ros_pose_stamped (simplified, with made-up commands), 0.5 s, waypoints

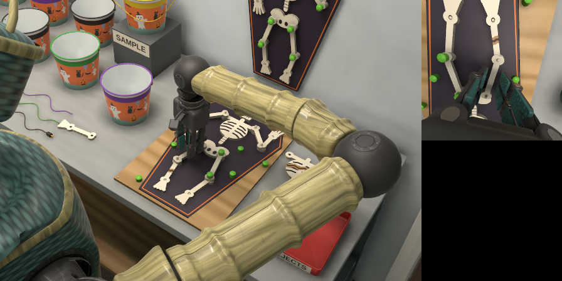R 609 117 49, 0 0 -100, 7 100 0, 28. Camera -102 -589 1057, 53 47 -70, 70 -71 5
pose: {position: {x: 0.6092, y: 0.1171, z: 0.0490}, orientation: {x: 0.034, y: 0.999, z: 0.002, w: 0.000}}
gripper: {position: 0.0275}

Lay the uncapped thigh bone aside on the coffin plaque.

pose: {position: {x: 0.6094, y: 0.1171, z: 0.0358}, orientation: {x: 0.034, y: 0.999, z: 0.002, w: 0.000}}
